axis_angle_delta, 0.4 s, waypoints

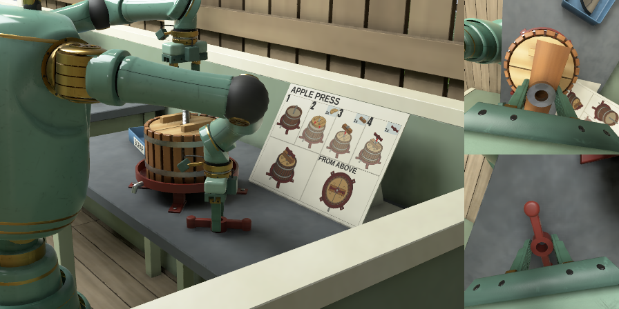R 390 -259 760, -1 0 -100, 71 71 -1, 40. L 484 -2 1024, -1 0 -100, 100 -5 -1, 48. Base. Camera -470 -1376 1404, 60 74 -32, 78 -63 0

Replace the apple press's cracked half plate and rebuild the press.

right position: 0.0 0.0 0.0; rotation: -0.26 -0.80 -0.54 0.1; gripper: 2.9
left position: 0.0 0.0 -1.6; gripper: 3.7
